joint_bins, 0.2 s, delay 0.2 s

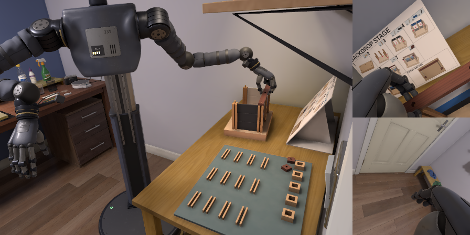R joints 55 58 -79 123 30 -71 73, 483 -208 253, 0 0 -100, 100 0 0, 96, tips 15 -12 123, 21 106 124, 4 106 125, -13 107 122, -28 104 102. L joints -46 22 81 86 58 -58 -15, 17 750 207, 1 2 -100, -53 -85 -3, 21, tips 15 -28 124, 24 -64 125, 6 -65 125, -10 -43 56, -22 -42 51. Torso joints 853. Base. Camera 1176 178 664, -90 7 -42, 12 99 -9

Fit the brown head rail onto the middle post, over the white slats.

128 128 128 128 128 128 128 255 128 128 128 128 128 128 128 128 128 128 128 128 128 128 128 124 131 130 130 129 121 131 77 128 130 128 128 125 128 128 126 128 128 128 128 128 128 128 128 128 128 128
